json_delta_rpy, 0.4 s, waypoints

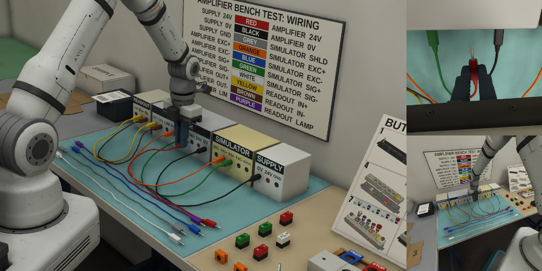R 575 -131 74, -1 1 -100, -40 -92 0, 11. Base. Camera -719 -658 700, 86 31 -40, 35 -94 4

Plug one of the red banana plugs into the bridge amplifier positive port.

{"arm": {"position": {"x": 17.6, "y": -12.6, "z": -16.0}, "rotation": {"roll": -0.2, "pitch": -0.4, "yaw": -4.1}, "grip": 0.00}, "base": {"forward": -0.7, "left": 0.0, "turn_left": 0.0}}
